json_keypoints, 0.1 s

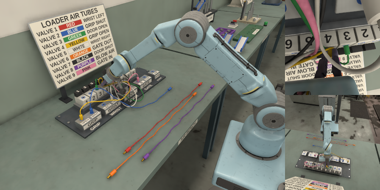R 775 62 934, 69 3 -72, -3 100 1, 12. Base. Camera 160 735 1472, 42 -71 -57, -87 -49 -3
{"arm": {"points": [691.5, 58.6, 1020.6, 775.1, 46.1, 933.9, 774.1, 77.6, 934.1]}, "base": [0.0, 0.0, 0.000]}

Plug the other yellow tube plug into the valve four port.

{"arm": {"points": [691.5, 58.6, 1017.6, 775.3, 41.0, 930.9, 773.9, 82.7, 931.2]}, "base": [0.0, -0.1, 0.000]}
